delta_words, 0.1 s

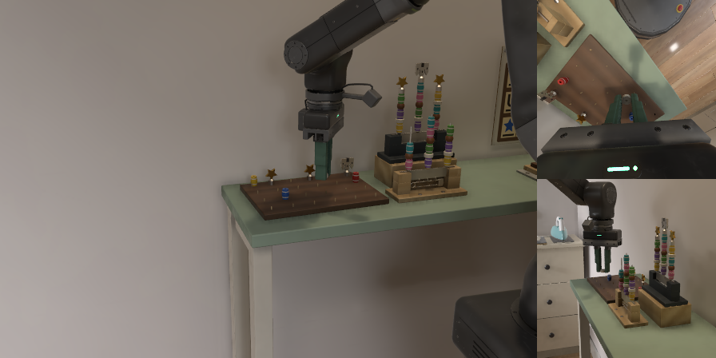R 97 349 1054, -1 100 0, -35 0 -94, 16. Camera 1262, 0 33 95, 100 1 0

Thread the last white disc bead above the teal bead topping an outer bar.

R right 36 up 28 away 11 cw 11 tipright 1 close 4
